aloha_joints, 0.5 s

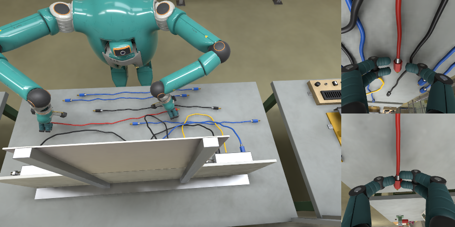R joints 102 74 -84 105 85 -94 53, 493 -333 72, 1 -33 -94, 100 0 1, 8, tips 0 -14 130, 12 10 130, -12 12 132. L joints 96 67 -85 116 83 -94 80, 420 263 7, -5 34 -94, -99 -15 0, 27, tips 0 23 129, 12 -22 130, -12 -21 130. Torso joints 439. Base. Camera 885 182 931, -43 6 -90, 7 100 3
[1.677, 1.168, -1.488, 2.032, 1.450, -1.633, 1.398, 0.22, 0.000, 0.023, 0.129, 0.012, -0.022, 0.130, -0.012, -0.021, 0.130, 1.772, 1.298, -1.460, 1.826, 1.476, -1.642, 0.918, 0.06, 0.000, -0.014, 0.130, 0.012, 0.010, 0.130, -0.012, 0.012, 0.132, 0.439, 0.000, 0.000, 0.000]

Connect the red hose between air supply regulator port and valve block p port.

[1.672, 1.161, -1.489, 2.027, 1.445, -1.629, 1.402, 0.22, 0.000, 0.023, 0.130, 0.012, -0.022, 0.130, -0.012, -0.022, 0.130, 1.771, 1.298, -1.460, 1.824, 1.476, -1.641, 0.917, 0.00, 0.000, 0.001, 0.120, 0.012, 0.000, 0.124, -0.012, -0.003, 0.124, 0.438, 0.000, 0.000, 0.000]
